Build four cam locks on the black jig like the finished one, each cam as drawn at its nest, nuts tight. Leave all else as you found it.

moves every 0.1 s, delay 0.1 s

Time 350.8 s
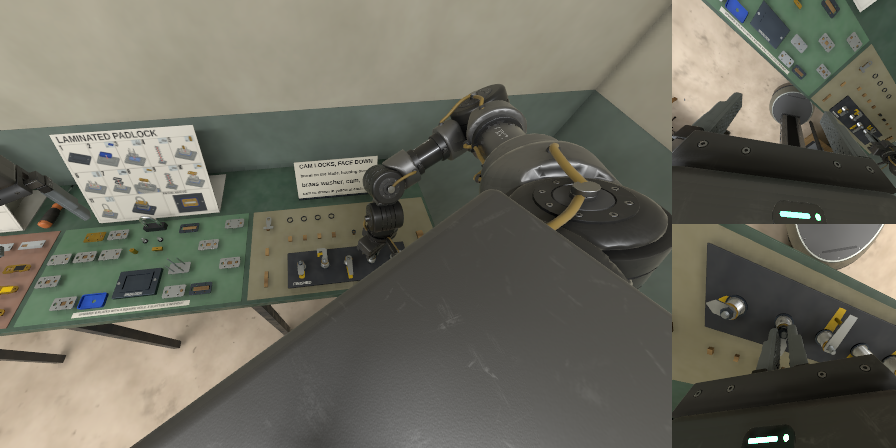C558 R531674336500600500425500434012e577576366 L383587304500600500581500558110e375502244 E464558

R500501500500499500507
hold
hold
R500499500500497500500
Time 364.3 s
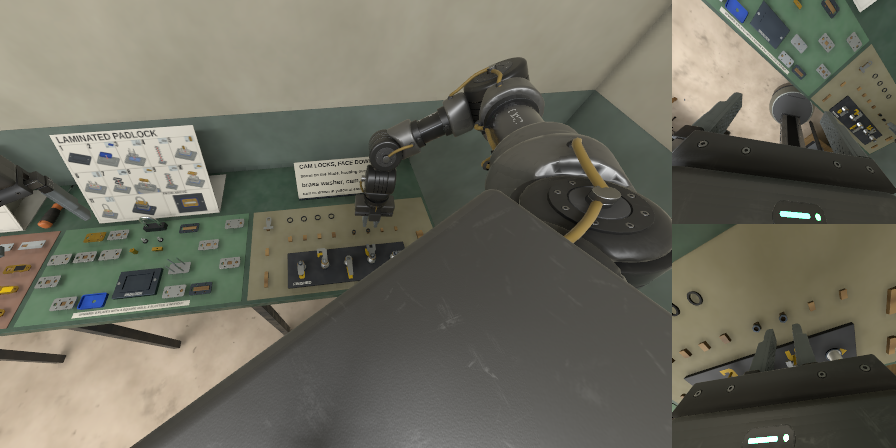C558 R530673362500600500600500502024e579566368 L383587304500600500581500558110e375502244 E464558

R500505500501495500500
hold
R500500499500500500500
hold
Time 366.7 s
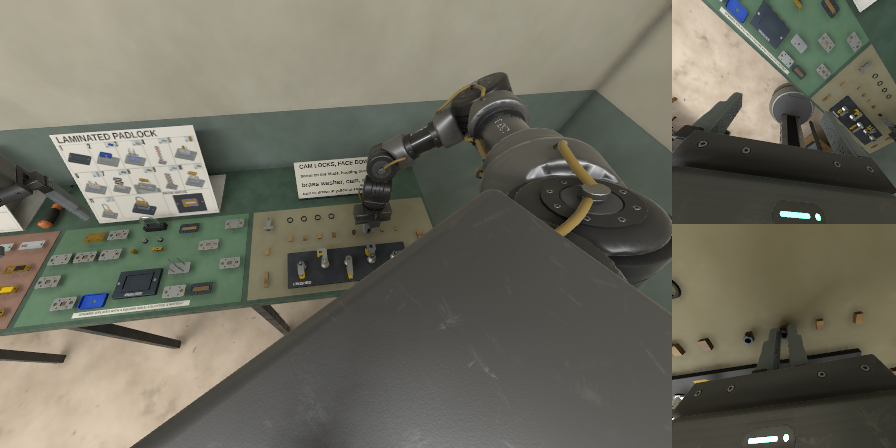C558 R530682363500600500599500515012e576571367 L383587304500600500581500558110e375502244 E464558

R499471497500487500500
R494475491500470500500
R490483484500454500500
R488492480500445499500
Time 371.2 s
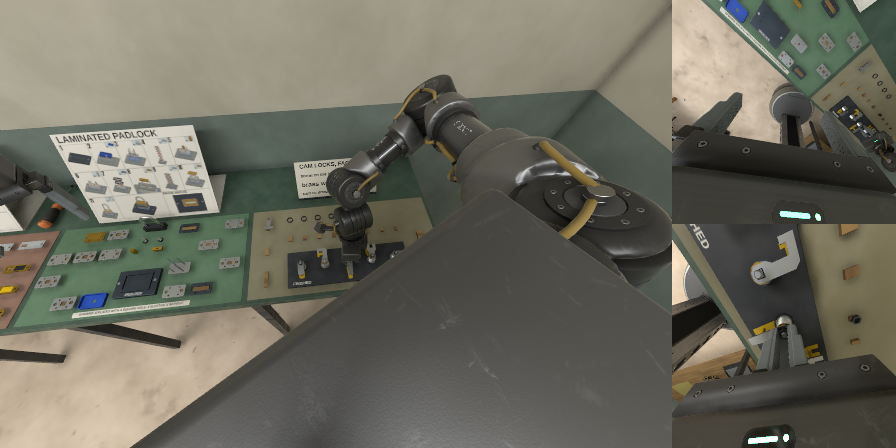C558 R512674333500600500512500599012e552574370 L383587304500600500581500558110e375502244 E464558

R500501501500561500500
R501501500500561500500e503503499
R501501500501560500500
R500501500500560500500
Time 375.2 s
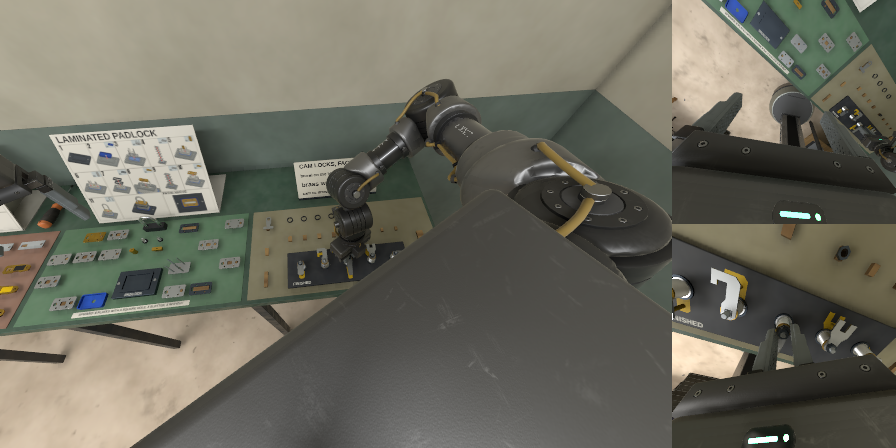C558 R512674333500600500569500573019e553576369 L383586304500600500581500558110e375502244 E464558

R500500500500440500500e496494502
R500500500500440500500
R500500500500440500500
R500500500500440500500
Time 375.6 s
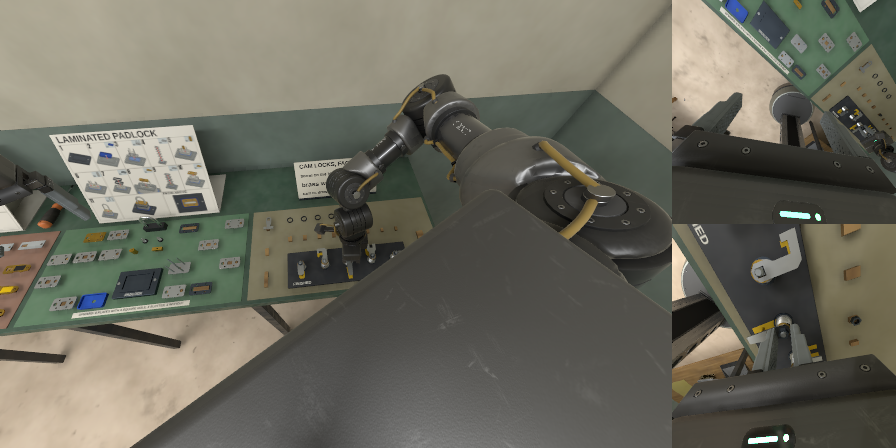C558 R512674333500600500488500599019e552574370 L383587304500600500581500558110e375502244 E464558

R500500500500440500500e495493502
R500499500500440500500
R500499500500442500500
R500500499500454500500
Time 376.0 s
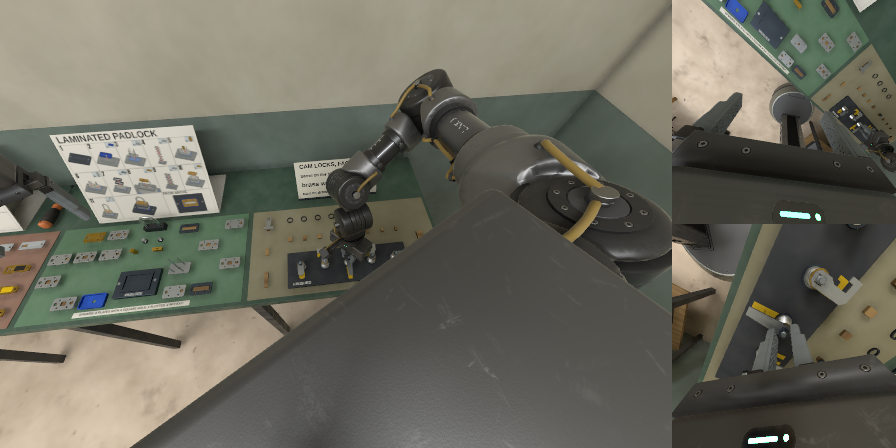C558 R512674333500600500415500553019e550572370 L383587304500600500581500558110e375502244 E464558

R500500499500468500481
R500500500500483500500
hold
hold
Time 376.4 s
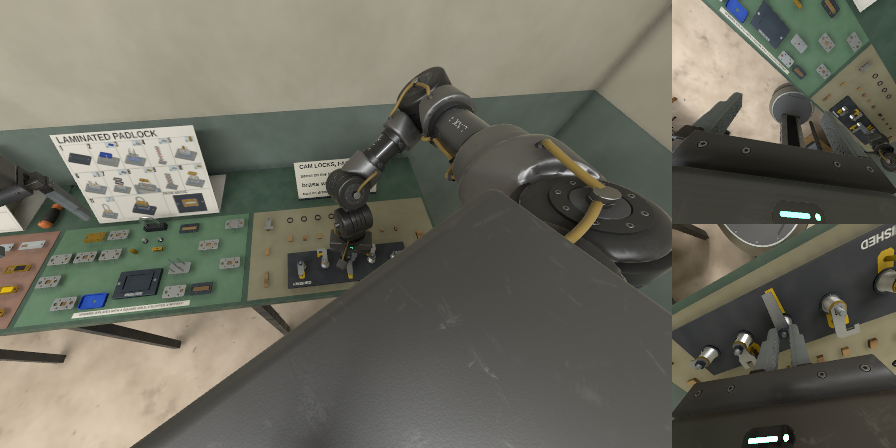C558 R512674333500600500400500506013e549571370 L383587304500600500581500558110e375502244 E464558

hold
hold
R500500500500511500500
R500500500500524500500
R500500500500540500500e501501500
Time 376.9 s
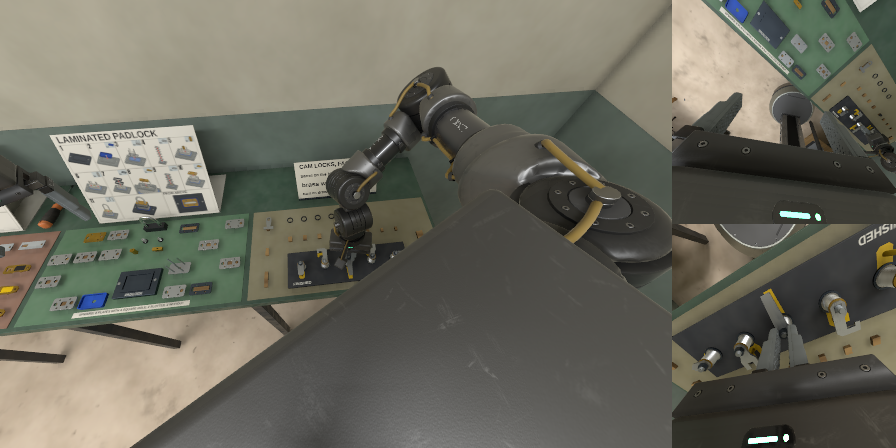C558 R512674333500600500402500522012e550572370 L383587304500600500581500558110e375502244 E464558

R500500500500552500500
R500500500500558500500
R500500500500560500500
R500500500500560500500e504504499
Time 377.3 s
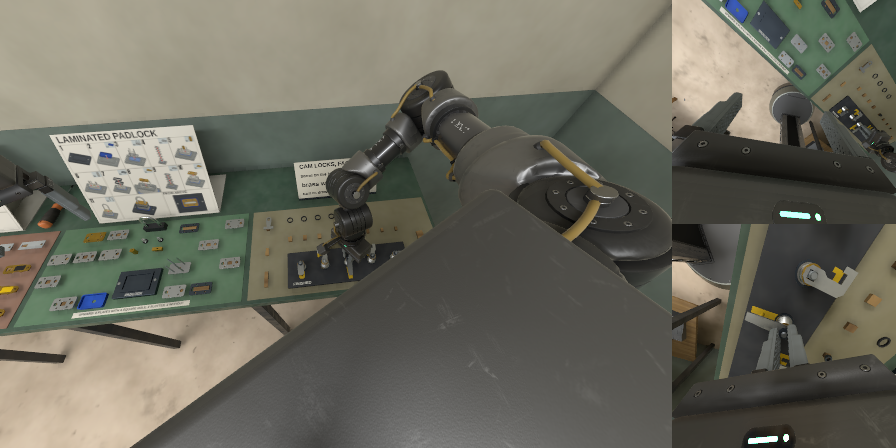C558 R512674333500600500449500586012e551573370 L383587304500600500581500558110e375502244 E464558

R500500500500560500500
R500500500500560500500
R500500500501560500500e503505499
R500500500501561500500
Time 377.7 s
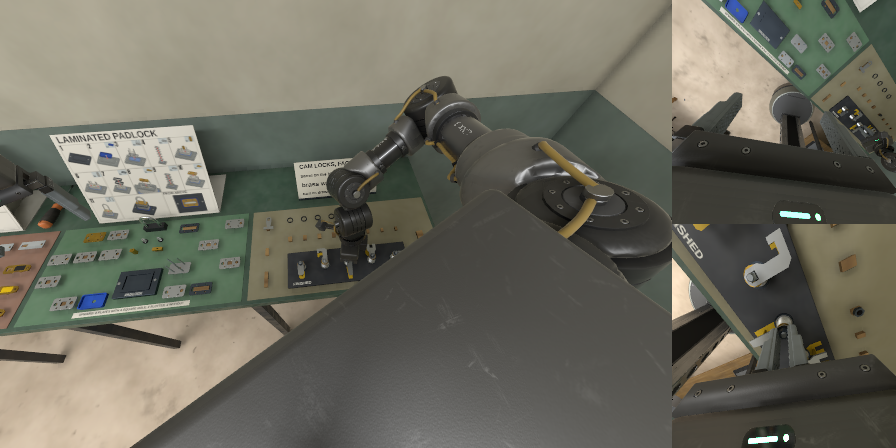C558 R512674333500600500534500594012e553575369 L383587304500600500581500558110e375502244 E464558

R500500500500560500500
R500500500500560500500e502503499
R500500500500560500500
R500500500500559500500
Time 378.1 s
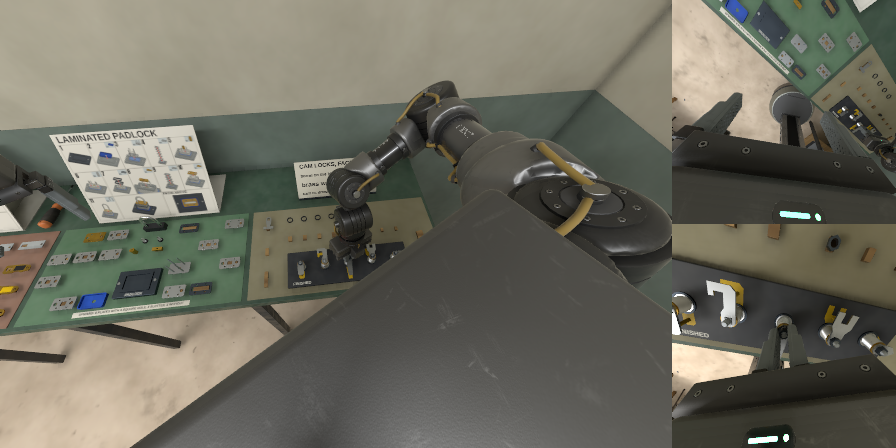C558 R512674333500600500590500544012e554577369 L383587304500600500581500558110e375502244 E464558

R500501500500560500500
R500501500500560500500e502503499
R500500500500560500500
R500500500500560500500
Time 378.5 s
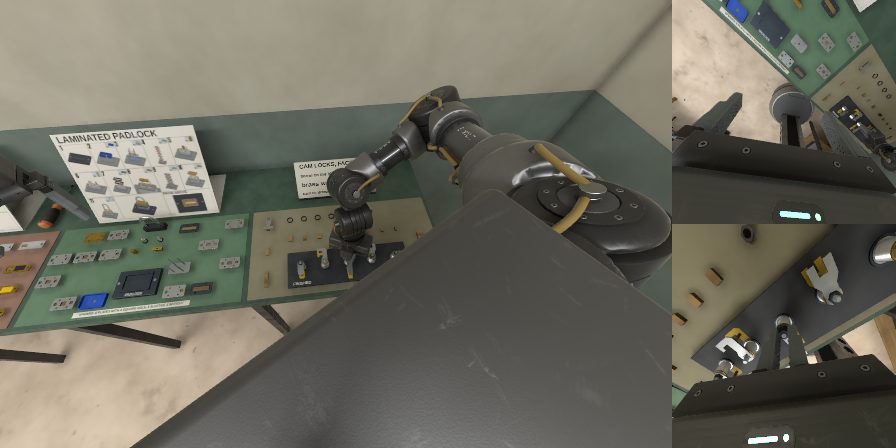C558 R512674333500600500591500458012e555579368 L383587304500600500581500558110e375502244 E464558

R500500500500560500500
R500500500500559500500e502503499
R500501500500560500500
R500501500500560500500
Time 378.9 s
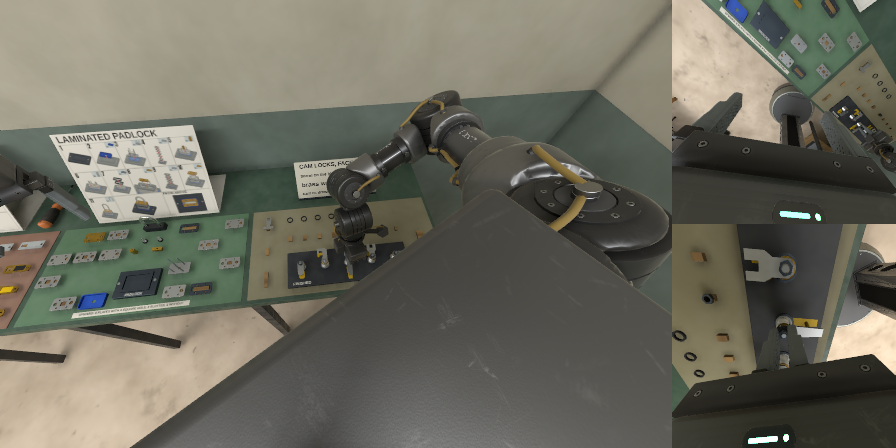C558 R512674333500600500526500403012e557580367 L383587304500600500581500558110e375502244 E464558

R500501500500558500500
R500501501500546500500e501502499
R500501501500532500500
R500500500500516500500
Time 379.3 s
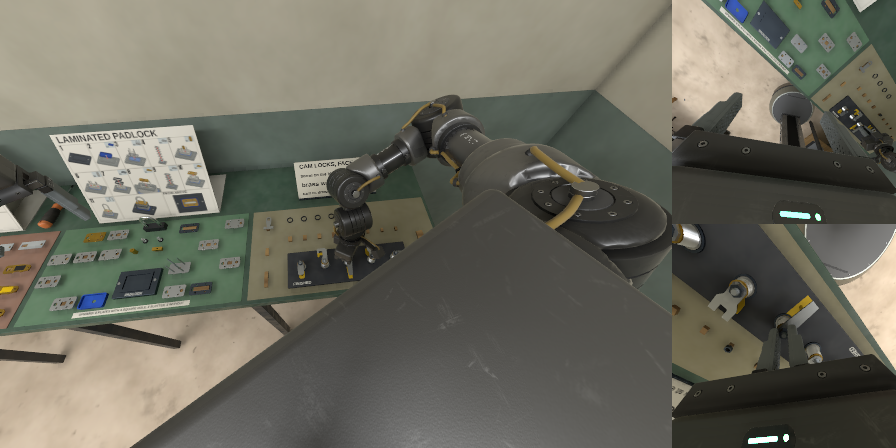C558 R512674333500600500453500412012e558582367 L383587304500600500581500558110e375502244 E464558

hold
hold
R500500500500500500500
R500500500500500500510
R500500500500500500507
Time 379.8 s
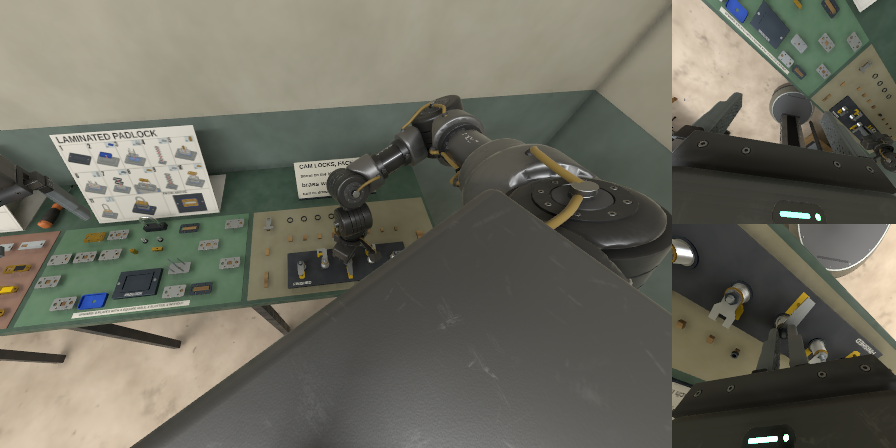C558 R512674333500600500445500416012e558582367 L383587304500600500581500558110e375502244 E464558

hold
hold
R500500500500497500500
R500500500500482500500
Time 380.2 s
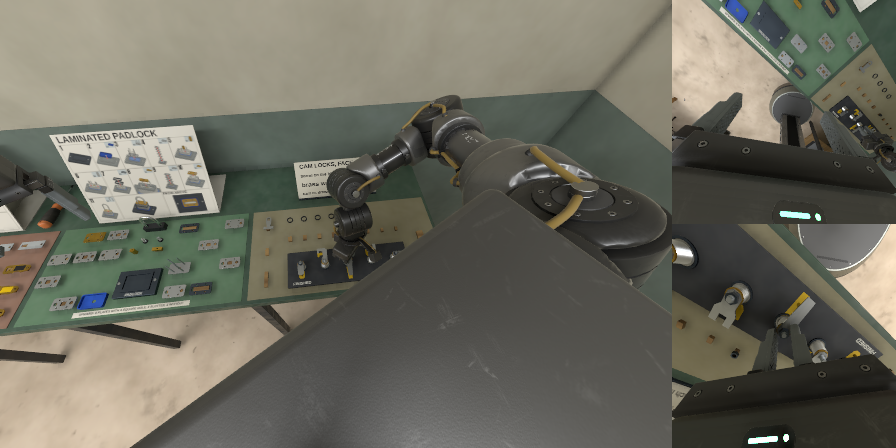C558 R512674333500600500445500416019e558582367 L383587304500600500581500558110e375502244 E464558

R500500500500464500500
R500500500500451500500
R501500500500444500500e496495502
R501500500500440500500
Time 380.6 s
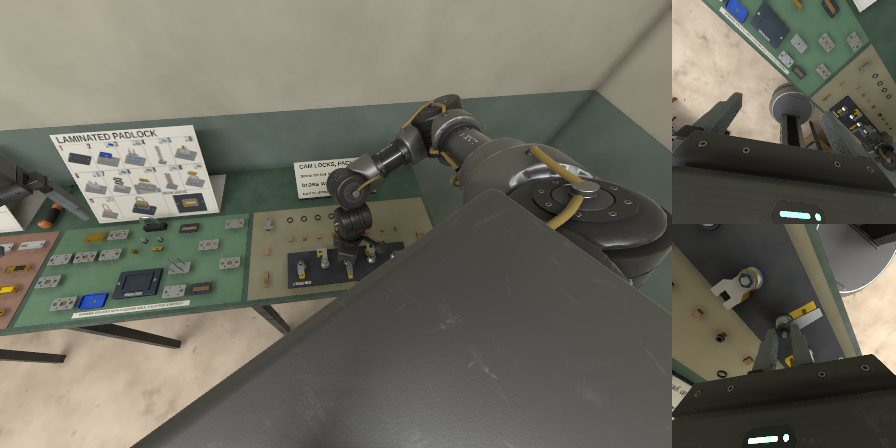C558 R512674333500600500488500401019e557582367 L383587304500600500581500558110e375502244 E464558

R500499500500440500500
R500500500500441500500
R500500500500440500500e496494502
R500500500500440500500
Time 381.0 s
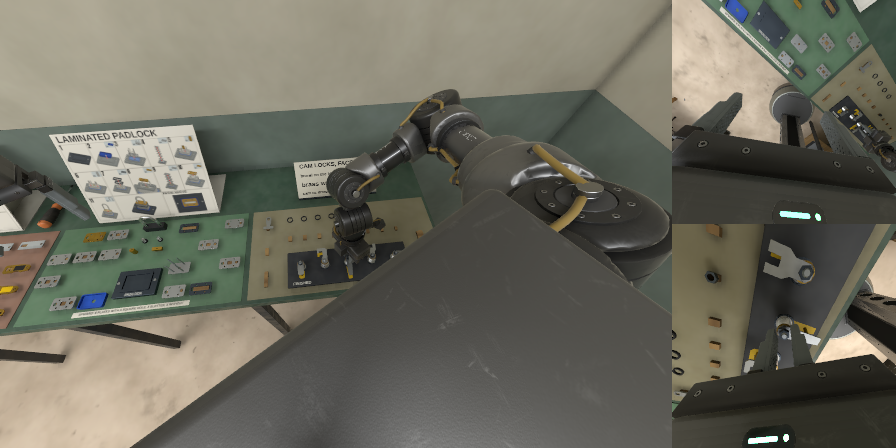C558 R512674333500600500568500427019e556580368 L383586304500600500581500558110e375502244 E464558

R500500500500440500500
R500500499500440500500
R500499500500440501500e496493502
R500499500500440501500
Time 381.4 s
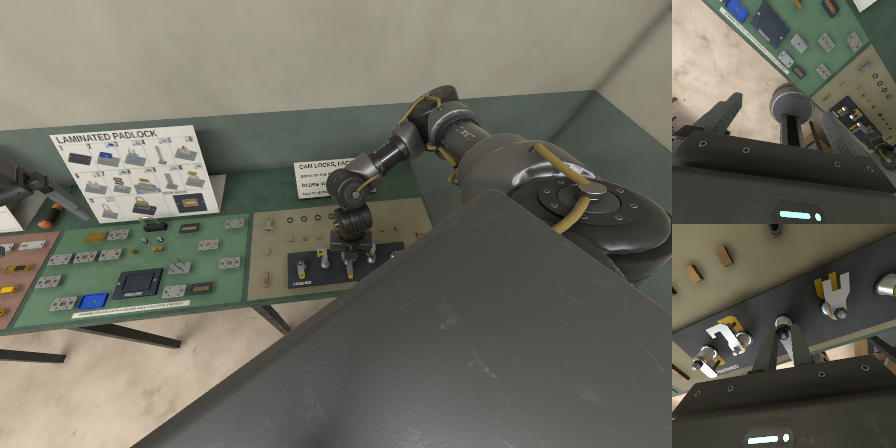C558 R513675333500600500600500506019e555578368 L383587304500600500581500558110e375502244 E464558

R500500500500440500500
R500500499500440500500
R500500500500439500500
R500500500500440500500e495494502
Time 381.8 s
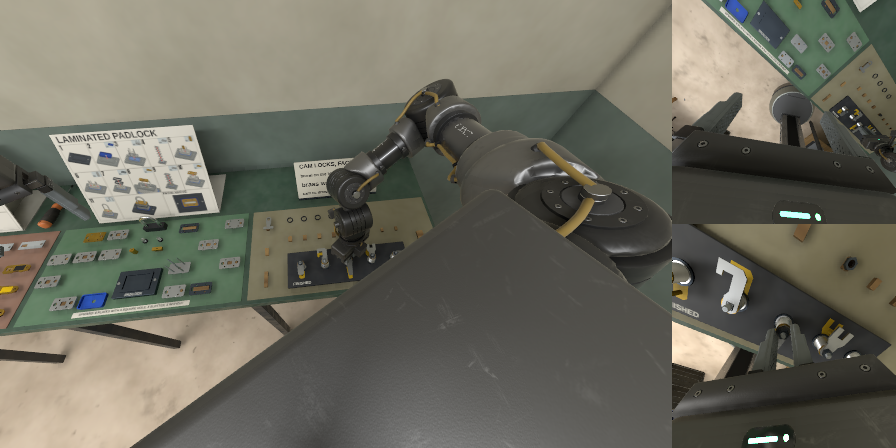C558 R512674333500600500549500587019e553576369 L383587304500600500581500558110e375502244 E464558

R500500500500441500500
R500499500500446500500
R500499500500455500481
R500500499500473500500
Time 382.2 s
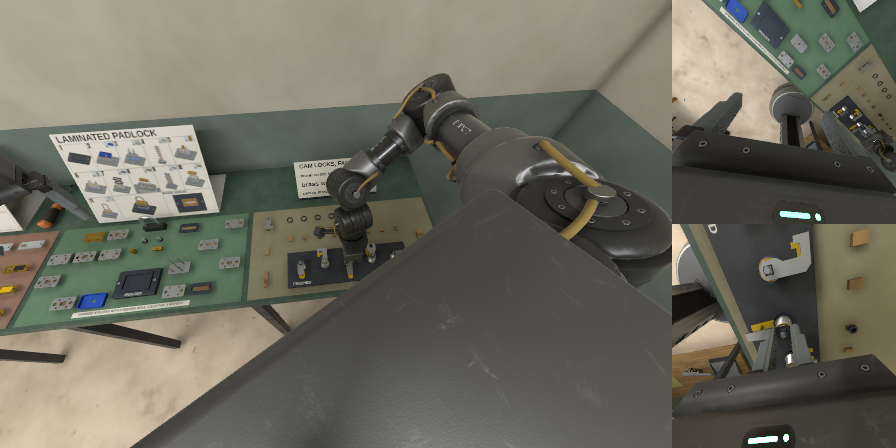C558 R512674333500600500478500597019e552574370 L383586304500600500581500558110e375502244 E464558

R500500499500490500500
R500500500
R500500500500503500500
R500500500500519500500
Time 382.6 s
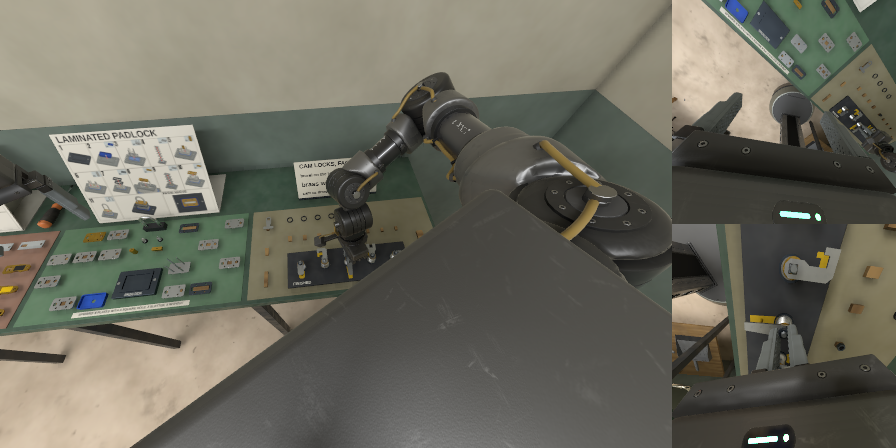C558 R512674333500600500455500589012e551573370 L383586304500600500581500558110e375502244 E464558

R500500500500536500500e502501500
R500500500500549500500
R500500500500556500500
R500500500500559500500
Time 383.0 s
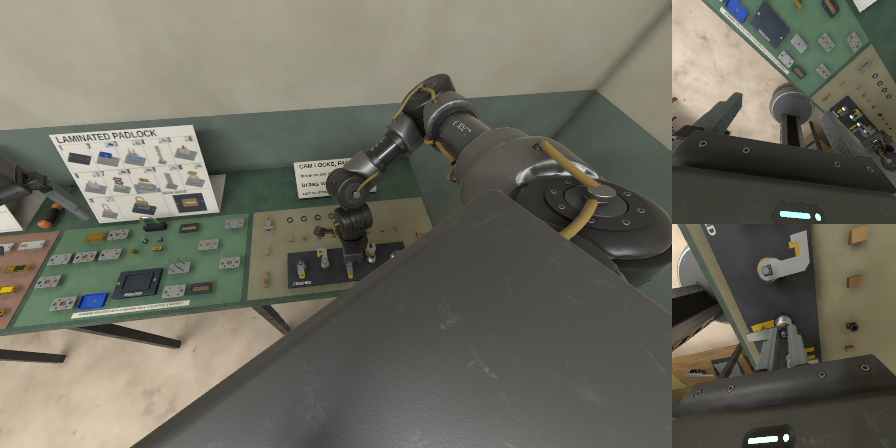C558 R512674333500600500499500600012e552574370 L383586304500600500581500558110e375502244 E464558

R500500500500559500500e503503499
R500500500500560500500
R500500500501560500500
R500501500501560500500
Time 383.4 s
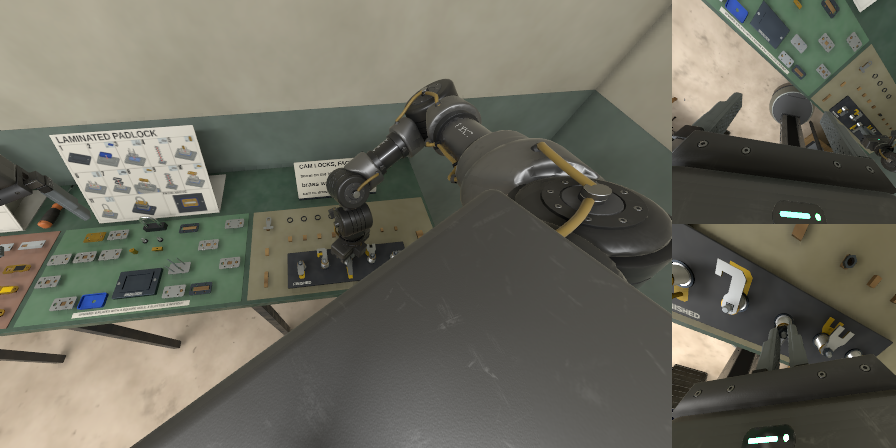C558 R512674333500600500583500556012e554577369 L383587304500600500581500558110e375502244 E464558

R500501501500560500500e503503499
R500500501500560500500
R500501501500560500500
R500501500500560500500
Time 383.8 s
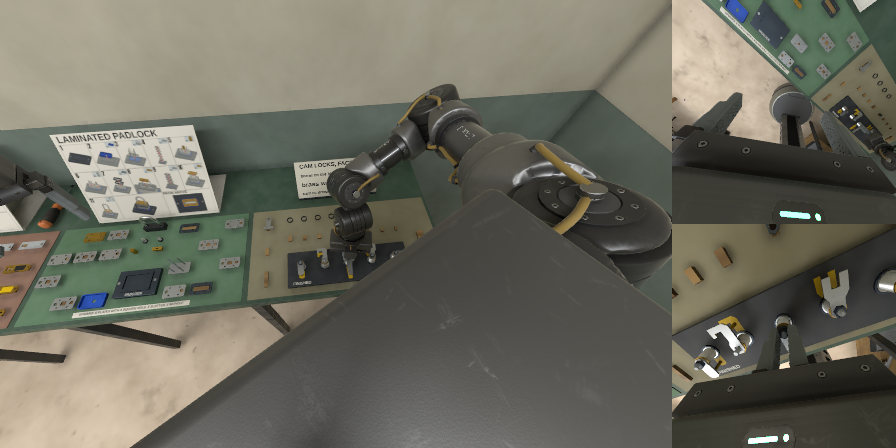C558 R512674333500600500596500471012e556579368 L383587304500600500581500558110e375502244 E464558

R500501500500560500500e501503499
R500501500501560500500
R500501501500560500500
R500501501500560500500
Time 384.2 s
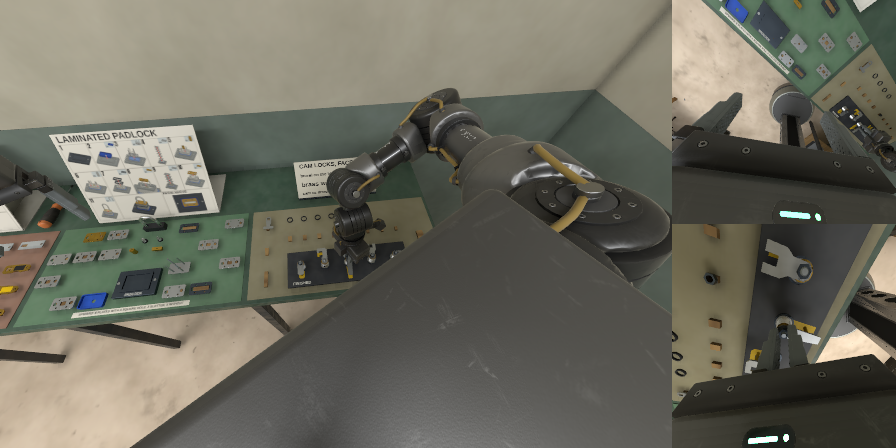C558 R512674333500600500549500413012e556580368 L383586304500600500581500558110e375502244 E464558

R500501501500560500500
R500501500500554500500e501502499
R500501500500545500500
R500501500500527500500
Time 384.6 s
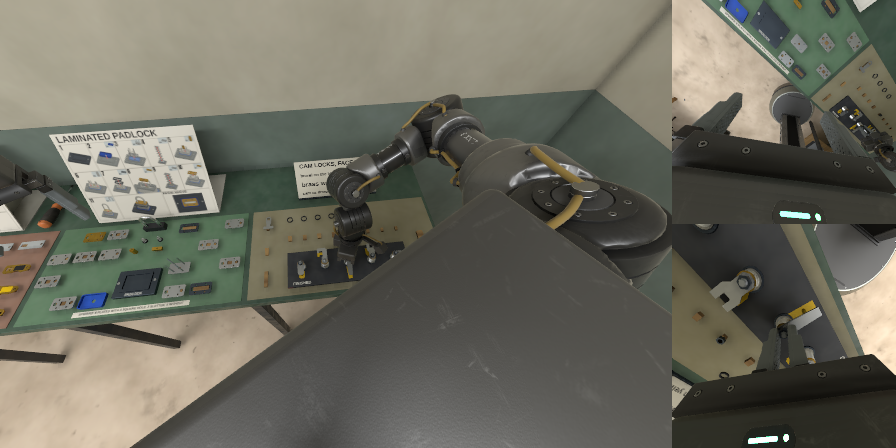C558 R512674333500600500459500409012e557582367 L383586304500600500581500558110e375502244 E464558

hold
hold
hold
R500501500501500500510
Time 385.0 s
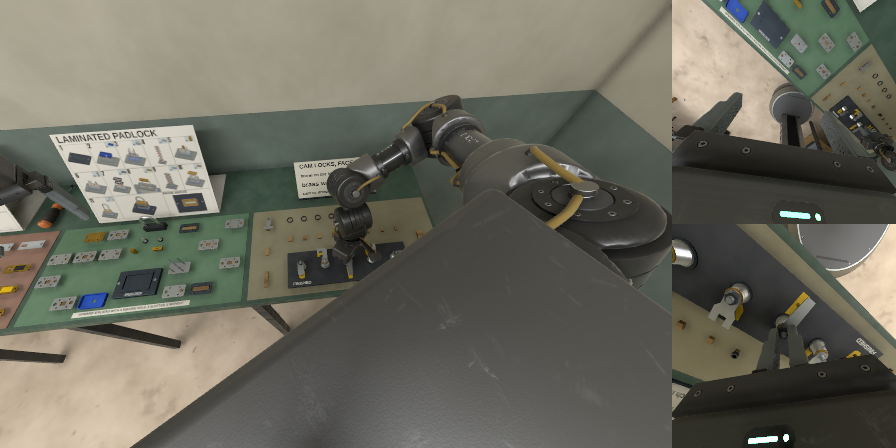C558 R512674333500600500445500417012e558582367 L383587304500600500581500558110e375502244 E464558

R500501500501500500507
R500501500500499500500
hold
R501500500500490500500
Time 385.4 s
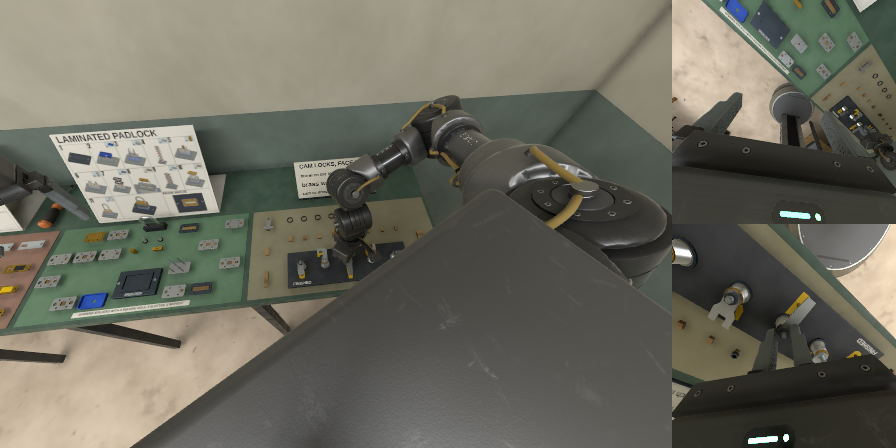C558 R512675333500600500445500416019e558582367 L383587304500600500581500558110e375502244 E464558

R501499500500473500500
R500499500500456500500
R500500500500446500500
R500500500500442500500e496494502
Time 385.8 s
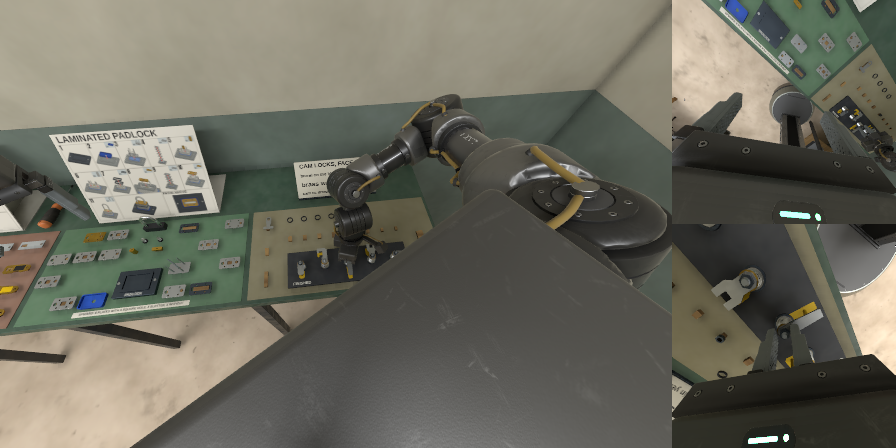C558 R512674333500600500488500401019e558582367 L383586304500600500581500558110e375502244 E464558

R500500500500441500500
R499499500500440500500
R500500499500440500500
R500500500500440500500e496495502
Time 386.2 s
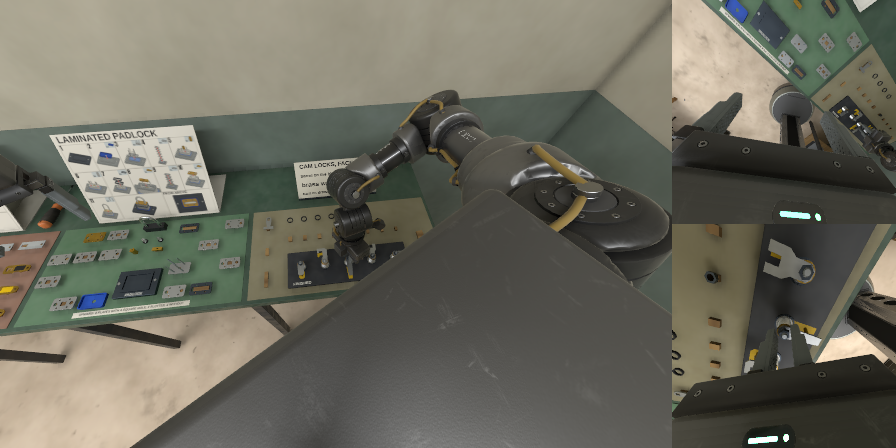C558 R512675333500600500568500427019e556580367 L383587304500600500581500558110e375502244 E464558

R500500500500439500500
R500499500500439500500
R501500499500440500500e497495502
R500500500500440500500
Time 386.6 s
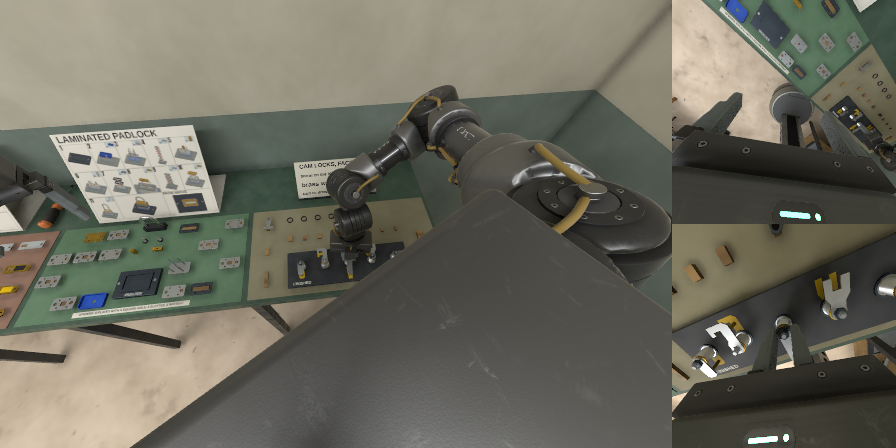C558 R513675333500600500598500518019e555578368 L383587304500600500581500558110e375502244 E464558

R499500500500440500500
R500500500500440500500
R500500500500441500500e497495502
R500499500500440500500
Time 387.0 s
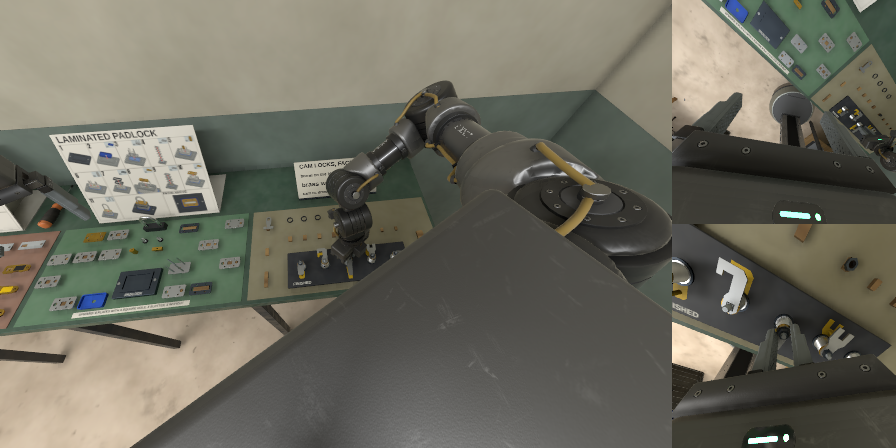C558 R512675333500600500558500581019e553577369 L383587304500600500581500558110e375502244 E464558

R500499500500440500500e495493502
R501500499500444500500
R500500500499450500500
R500500500499463500481
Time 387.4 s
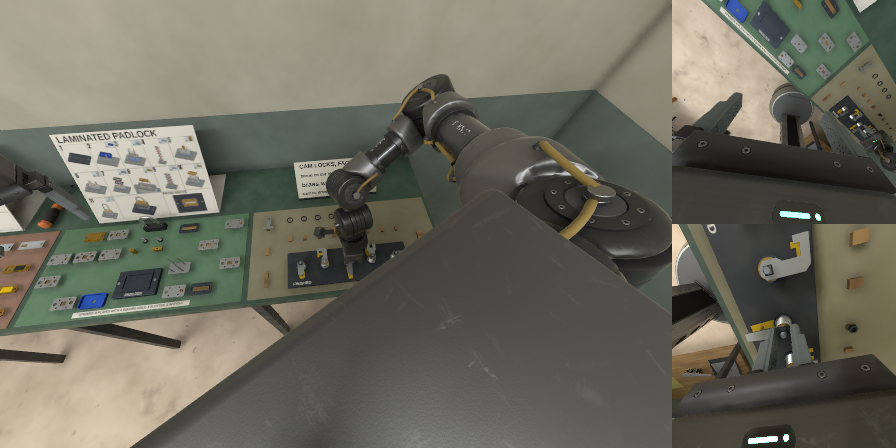C558 R513674333500600500478500597019e552574370 L383587304500600500581500558110e375502244 E464558

R500500500500483500500
hold
hold
R500500500500500500500
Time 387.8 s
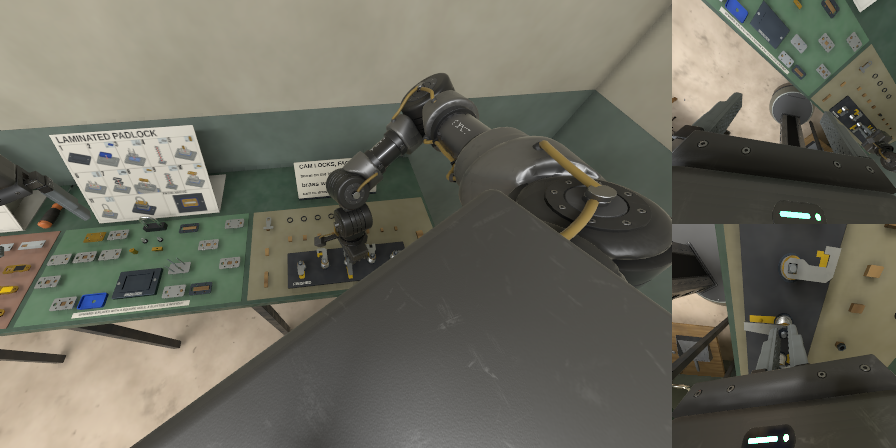C558 R512675333500600500455500589013e551574370 L383587304500600500581500558110e375502244 E464558

hold
R500500500500510500500
R500500500500527500500
R500500500500543500500e502501500
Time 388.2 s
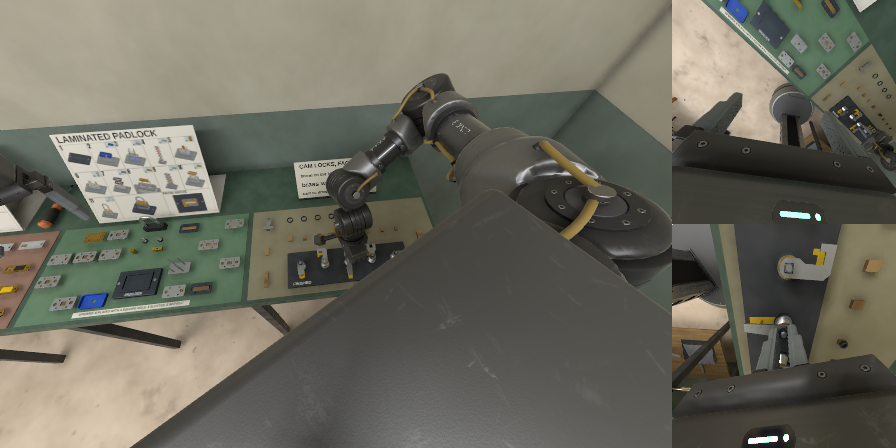C558 R512675333500600500465500594012e551574370 L383587304500600500581500558110e375502244 E464558

R500500500500553500500
R500500500500558500500
R500500500501560500500
R500500500501560500500e503504499
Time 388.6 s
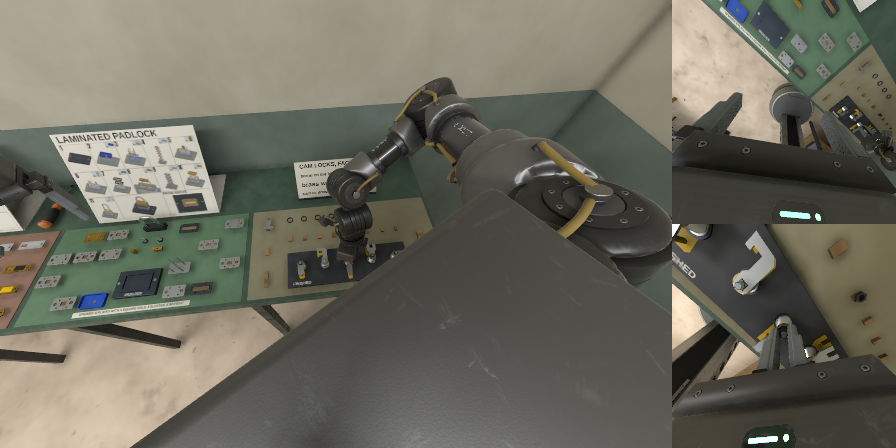C558 R513675333500600499541500591012e553575369 L383587304500600500581500558110e375502244 E464558

R500500500500560500500
R500500501500560500500
R500500501501560500500e502504499
R500500501501560500500
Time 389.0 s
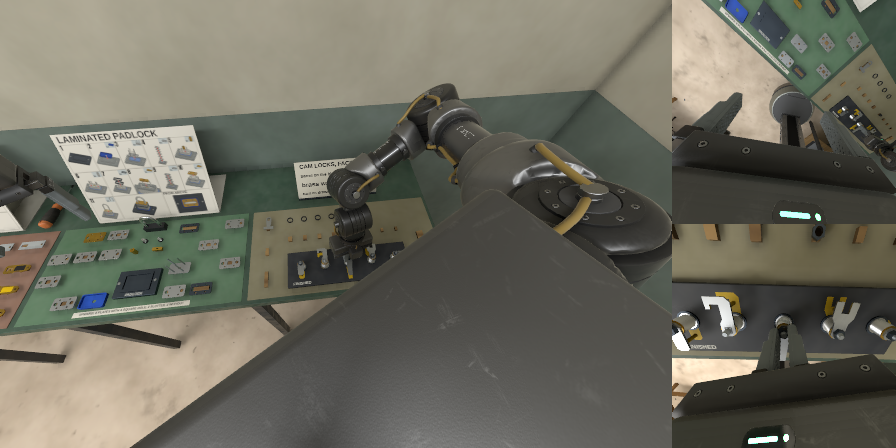C558 R512675333500600500597500526012e555578368 L383587304500600500581500558110e375502244 E464558

R500500500500560500500
R500500500500560500500e502503499
R500500500500561500500
R500500500500560500500
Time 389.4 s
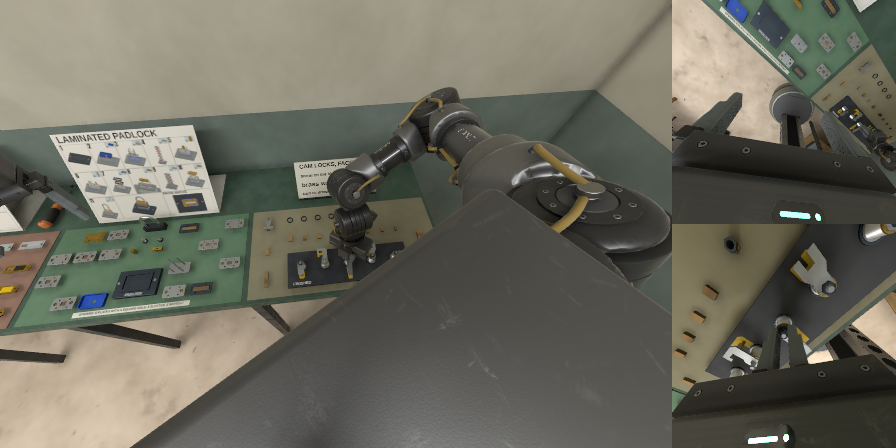C558 R512675333500600500581500441012e556579368 L383587304500600500581500558110e375502244 E464558

R500500501500560500500
R500501501500560500500e501502499
R500501500500560500500
R500500500501556500500
